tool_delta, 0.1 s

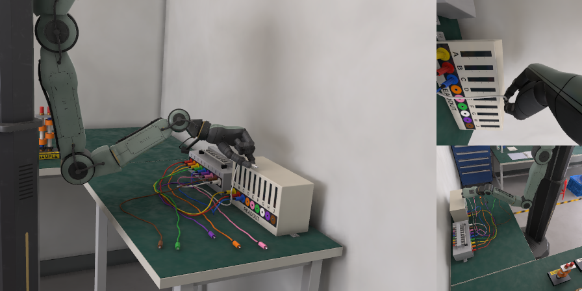R 137 477 1614, 64 57 -52, 74 -26 63, 0, tips 14 45 148, 26 67 150, 9 53 78, -13 51 69. Base. Camera 663, 2 26 97, 100 -8 0

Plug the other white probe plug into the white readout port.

R493481499491503490500t510517495i499484493m500501498r500500499 B500500500
